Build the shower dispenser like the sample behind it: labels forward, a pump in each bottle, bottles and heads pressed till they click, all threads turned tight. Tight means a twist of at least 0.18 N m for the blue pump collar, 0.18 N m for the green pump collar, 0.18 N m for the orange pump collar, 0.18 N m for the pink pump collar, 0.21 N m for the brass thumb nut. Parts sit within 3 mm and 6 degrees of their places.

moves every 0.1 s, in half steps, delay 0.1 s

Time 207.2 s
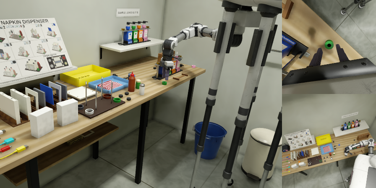C522 R551633663500600500529500404045e608555730

hold
R500514500
R498530500
R498538500
R500536500
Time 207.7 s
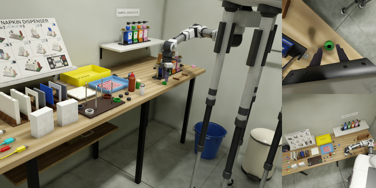C522 R551637663500600500529500404045e607557730

R500528500
R500522498
R500512500
hold
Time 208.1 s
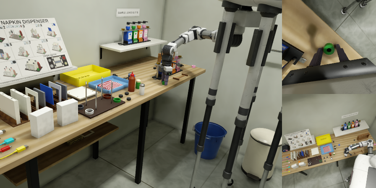C522 R551643662500600500529500404045e607561730

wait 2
R500500500500500500460
R500500500500500500460
R500500500500500500460
R500500500500500500460
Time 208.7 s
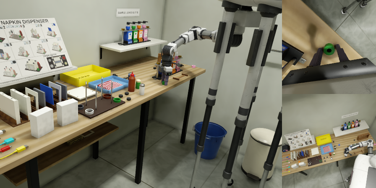C522 R551643663500600500529500404041e607561730

hold
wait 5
R500480500
R500454500e502472502
R500424502500498500500e505452505
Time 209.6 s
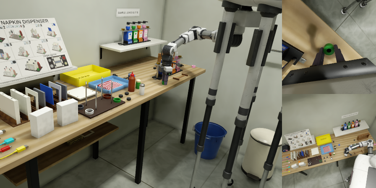C522 R551642663500600500529500404032e607560730

R501404504500492500500
R505402521500470500500
R507414539500448500500
R509436554500432500500e550460515
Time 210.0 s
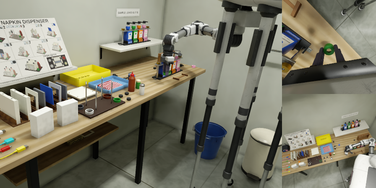C522 R551621666500600500543500410032e613548732

R508456558500424498500e550470515
R508466560500420500500e551484513
R508470560500420500500e551490513
R510470560500420500500e549492511
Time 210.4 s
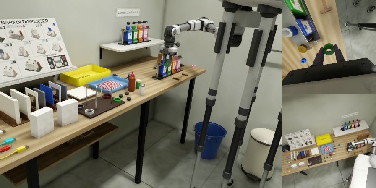C522 R553611678500600500584500445032e624543735

R510468560502418500500e545494508
R508468558500418500500e545496508
R508468560500420500500e542496506
R510468560500420500500e542500506
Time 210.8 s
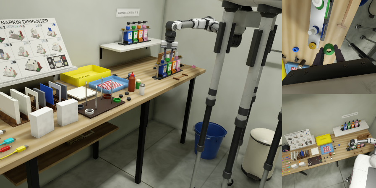C522 R555605690500600500600500501032e634542737

R510468560502420500500e536498503
R508468558502420500500e532500502
R508468558500420500500e532500502
R510468560500420500500e532504502
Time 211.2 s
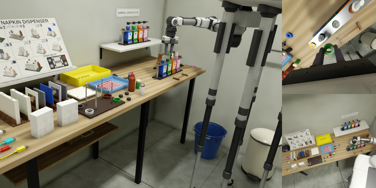C522 R557598703500600500583500556032e641543738

R508470560500420500500e528504502
R508476556500424500500e524506501
R507488549500432500500e518506501
R505508533502454500500
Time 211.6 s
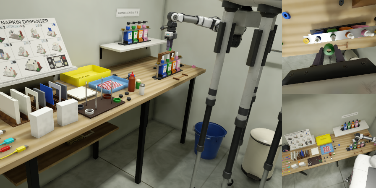C522 R559593713500600500546500589032e645543738

R502524516502476500500
R499520506500490500500
R500508502
hold
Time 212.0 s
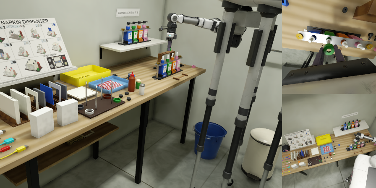C522 R559595718500600500525500597032e647546738

hold
hold
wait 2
R500512500
R498526498
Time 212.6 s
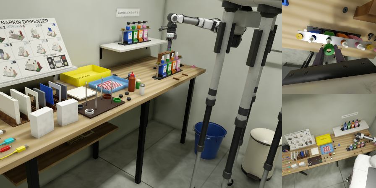C522 R559596718500600500525500597032e647546738

R498540498
R498544500
R500544500e502516500
R500540500
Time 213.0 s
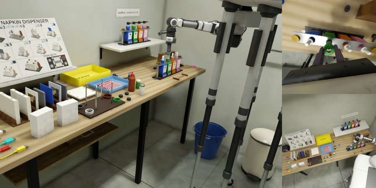C522 R559604718500600500525500597032e647550738

R500532500
R500520500
R500510500
R500504500
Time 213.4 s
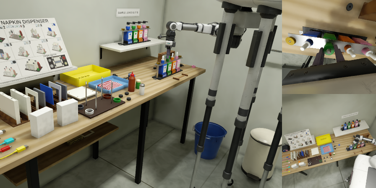C522 R559610718500600500525500597032e647553738

R500504500
R500504500
R500504500
R500506500
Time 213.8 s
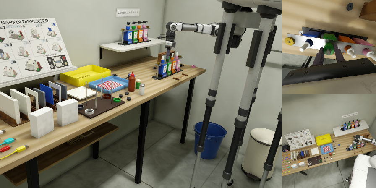C522 R559611718500600500525500597032e647554738

hold
hold
hold
R500504500
R500506500500504500500
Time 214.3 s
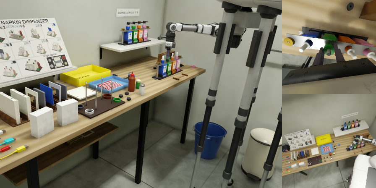C522 R559611718500600500525500597032e647554738

R500506500500528500500
R500506500500560500500
R500506500500590500500e500502502
R500506500500608500500
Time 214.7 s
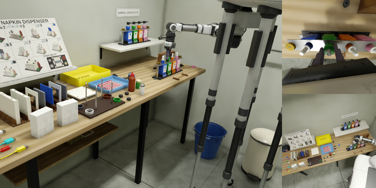C522 R559612718500600500544500590032e647555738

R500506500500618500500e500500502
R500506500500620500500
R500506500500620500500e498498502
R500506500500620500500
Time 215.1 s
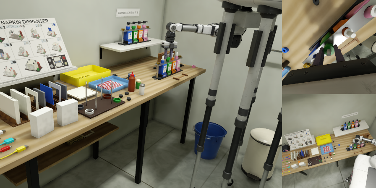C522 R559612718500600500596500529032e647555738

R500506500500622500500e498498502
R500506500500622500500
R500506500500620500500e498500502
R498506500500620500500
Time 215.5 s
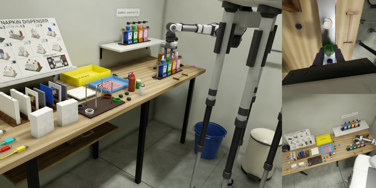C522 R559612718500600500584500446032e647554738

R498506500500620500500
R498506500500620500500
R498506500500620500500
R498506500500622500500
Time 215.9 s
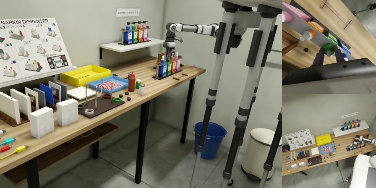C522 R559612718500600500503500400032e647556738

R498506500500622500500
R498506502500620500500
R498506502500620500500
R498506502500620500500
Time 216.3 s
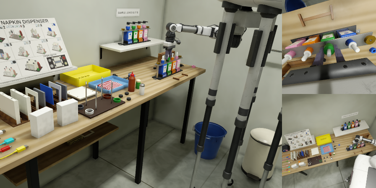C522 R559612718501600500434501425032e647558738

R498506502500622500500
R498506502500622500500
R500506502500620500500
R500506502500618500500
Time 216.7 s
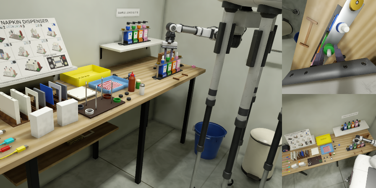C522 R559612718501600500401501513032e646562738

R500506502500602500500
R500506502500580500500
R500506502500546500500
hold
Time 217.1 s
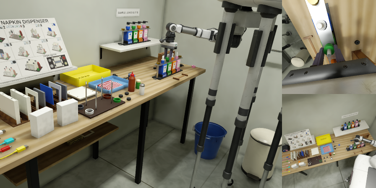C522 R559612718500600500430500571032e646565738

hold
hold
R500504502500502500511
hold
hold
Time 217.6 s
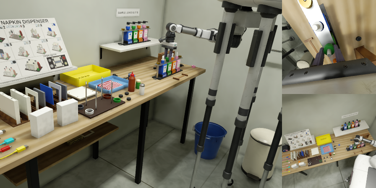C522 R559612718500600500432500573032e646565738

hold
hold
R500502500
R500500498500484500500
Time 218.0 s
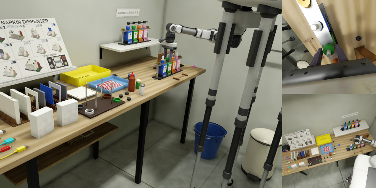C522 R559613718500600500432500574043e646565738

R500500498500456500500
R500500500500426500500e498494500
R500500500500402500500
R500500500500388500500e504486503
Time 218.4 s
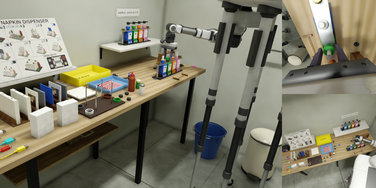C522 R559613718501600500410500543043e646565738

R500502500500382500500
R500500500500380500500
R498498500500380500500e498492500
R500500500500382500500
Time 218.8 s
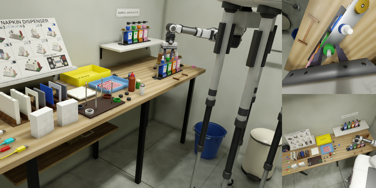C522 R559613718500600500405501470043e646564738

R500500500500382500500e502486502
R500502500500382500500
R500498500500382500500e498494500
R500498500500380500500
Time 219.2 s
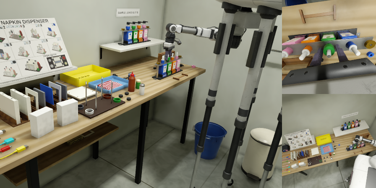C522 R559613718500600500460501408043e647562738

R500500500500380500500e500492500
R500502500500382500500
R500500500500382500500e498492500
R500500500500382500500
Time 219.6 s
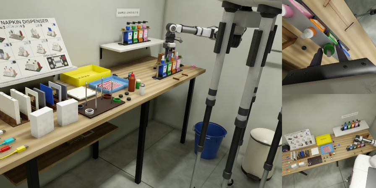C522 R559613718500600500554500416043e647560738

R500500500500382500500e498492500
R500502500500392500500
R500500500500410500500
R500500500500438500500e502494502
